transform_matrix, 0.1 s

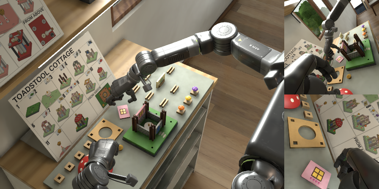R 603 -39 893, -1 0 -100, 70 72 0, 31, tips 15 15 108, 16 79 108, 6 44 74, -10 40 66, -21 39 60. L 430 255 1042, 13 -28 -95, -40 86 -31, 21, tips 15 -29 125, 24 -65 126, 7 -65 125, -10 -40 66, -22 -39 60. Base. Camera 41 686 2014, 35 -55 -76, -84 -54 0
right matrix: -0.715 0.699 -0.006 0.603 0.699 0.715 0.001 -0.039 0.005 -0.004 -1.000 0.893; gripper: 0.031; thumb: 0.015 0.015 0.108; index: 0.016 0.079 0.108; middle: 0.006 0.044 0.074; ring: -0.010 0.040 0.066; little: -0.021 0.039 0.060
left matrix: -0.907 -0.400 0.132 0.430 -0.421 0.862 -0.280 0.255 -0.002 -0.310 -0.951 1.042; gripper: 0.021; thumb: 0.015 -0.029 0.125; index: 0.024 -0.065 0.126; middle: 0.007 -0.065 0.125; ring: -0.010 -0.040 0.066; little: -0.022 -0.039 0.060
base: 0.000 0.000 0.000

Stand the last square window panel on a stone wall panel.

right matrix: -0.716 0.699 -0.007 0.603 0.699 0.716 0.002 -0.039 0.006 -0.004 -1.000 0.889; gripper: 0.032; index: 0.016 0.079 0.109; ring: -0.010 0.040 0.067
left matrix: -0.907 -0.400 0.132 0.430 -0.421 0.863 -0.280 0.255 -0.002 -0.309 -0.951 1.042; index: 0.024 -0.064 0.126; ring: -0.010 -0.041 0.065; little: -0.021 -0.039 0.059
